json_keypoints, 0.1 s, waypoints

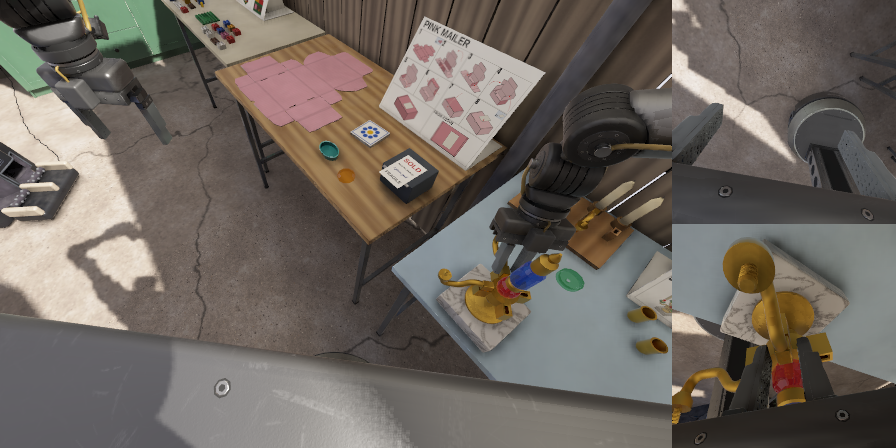R 379 -301 138, -38 2 -93, -5 -100 0, 26. L 475 422 314, 0 0 -100, 0 -100 0, 110. Base. Camera 120 8 635, 54 7 -84, 12 -99 0
{"right": {"points": [423.8, -302.9, 249.0, 379.7, -278.1, 137.8, 377.3, -323.6, 138.0]}, "left": {"points": [474.7, 421.6, 434.1, 474.6, 356.6, 314.1, 474.6, 486.6, 314.1]}, "base": [0.0, 0.0, 0.000]}

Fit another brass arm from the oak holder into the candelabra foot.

{"right": {"points": [430.5, -322.6, 284.8, 395.8, -286.0, 173.5, 380.0, -328.7, 173.7]}, "left": {"points": [474.4, 421.8, 434.2, 474.4, 356.8, 314.2, 474.4, 486.8, 314.2]}}
